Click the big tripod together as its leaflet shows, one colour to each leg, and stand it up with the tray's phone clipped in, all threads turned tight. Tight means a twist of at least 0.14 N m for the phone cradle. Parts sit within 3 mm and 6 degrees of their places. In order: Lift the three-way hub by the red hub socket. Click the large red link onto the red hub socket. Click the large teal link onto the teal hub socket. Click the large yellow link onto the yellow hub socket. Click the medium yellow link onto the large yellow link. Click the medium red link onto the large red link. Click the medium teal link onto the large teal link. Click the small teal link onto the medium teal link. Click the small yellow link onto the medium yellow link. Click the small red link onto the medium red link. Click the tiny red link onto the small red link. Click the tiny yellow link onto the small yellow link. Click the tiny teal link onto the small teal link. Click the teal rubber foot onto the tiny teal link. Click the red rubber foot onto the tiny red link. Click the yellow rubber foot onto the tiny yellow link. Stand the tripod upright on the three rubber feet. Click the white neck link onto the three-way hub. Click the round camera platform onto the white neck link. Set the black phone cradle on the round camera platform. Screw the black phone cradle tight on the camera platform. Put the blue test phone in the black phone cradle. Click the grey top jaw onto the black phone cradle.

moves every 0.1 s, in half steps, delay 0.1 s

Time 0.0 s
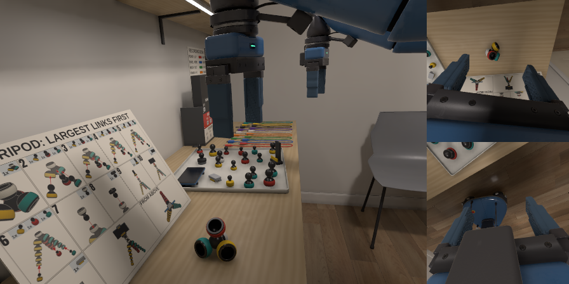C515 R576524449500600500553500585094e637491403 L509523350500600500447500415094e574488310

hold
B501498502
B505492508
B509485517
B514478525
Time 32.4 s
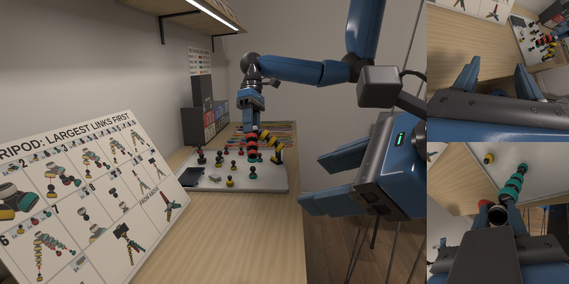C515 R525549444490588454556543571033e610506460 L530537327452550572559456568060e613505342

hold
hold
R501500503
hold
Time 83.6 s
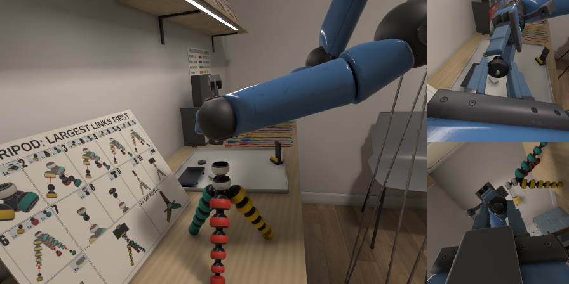C515 R500536421477505403534594497033e586500465 L500536419498526597598518497034e576493356

R523502553505498485503 L501488461488508507500
R544510570516496459500 L500484442474516516500
R558516573526498437505 L499482433463522522500
R564522565532504425500 L499482433458526522500
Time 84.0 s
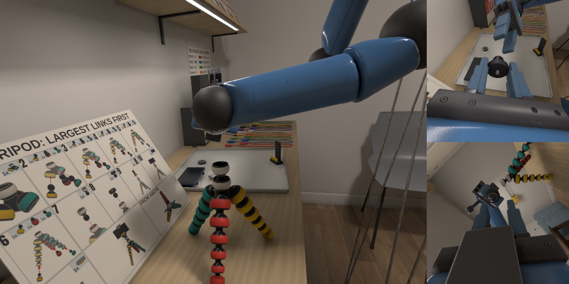C515 R506537432479514403547588502033e590501467 L500534411502536593597523489034e577493353

R563524558537514420508 L499484437455524523500
R560526554541522420500 L499486439455522523500
R559526553543532425500 L500488442454520522500
R559524553543540430500 L500488442452518521500
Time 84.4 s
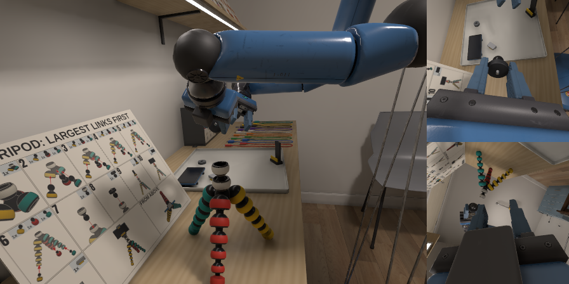C515 R519542446489549413589544513041e600504466 L500531396508565576588532464034e575493352

R559524553543550434505 L501488443452514521500
R557524552544556441500 L502490445454510522500
R555524551545562449500 L504492446454508522500
R555524551545566453500 L504494446452506521500
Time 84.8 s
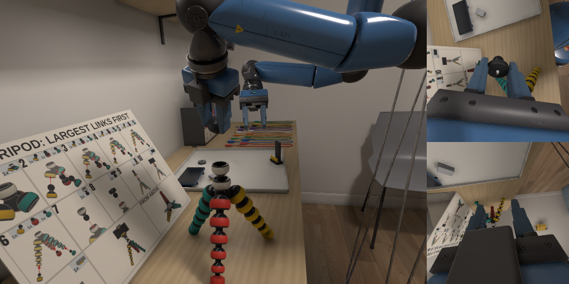C515 R532547457493578438599496484046e610506462 L500528384502588547578529444034e577494353

R553524551545572458505 L504496446450504520500
R551524550546576465500 L501496447451502518500
R551526550544578473500 L502502445451498514500
R551528550544578479500 L502508445451494509500
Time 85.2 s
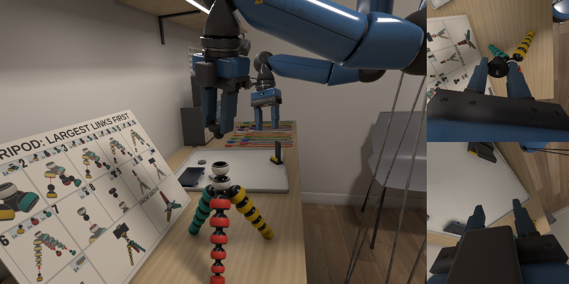C515 R545553470497597476565483426051e623506457 L500527370487599508572515433034e583497357

R541532540536564486503 L501514456460494505500
R526534524523540494500 L499522475475496501500
R513528511512520497500 L498522490488498501500
R503514504 L499510497
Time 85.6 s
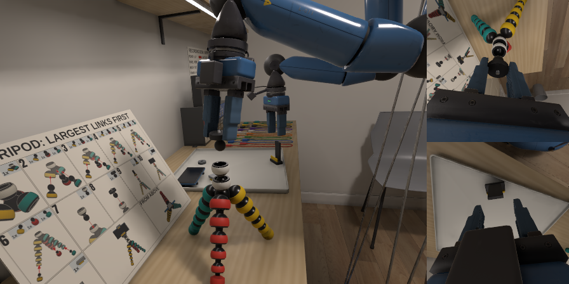C515 R553560477500600498530498405054e629505456 L501530362484597484575501433034e585497358

hold
hold
hold
R501518498 L500512500498500499500
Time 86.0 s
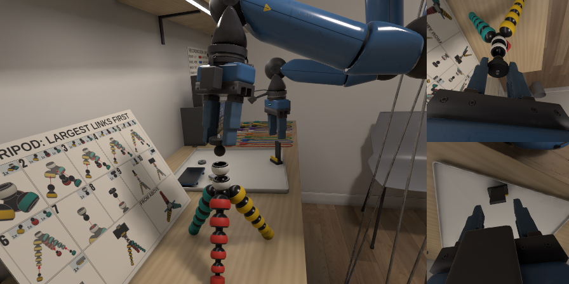C515 R553562478500600500527500404054e630505456 L501532362484597483575501434034e586498358

R500538500 L498526499496500500500
R499542502501500503500 L499530502
R499538502 L499530502
R501534498500500500500 L500528500
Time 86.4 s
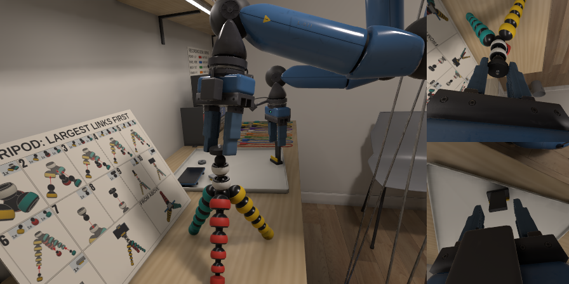C515 R553569478499600500527500404054e630505455 L500537362484597481575499434034e586498359

R501530498 L503524499
R500524500 L501518498
R500516500 L501522498
R496508500 L501522498
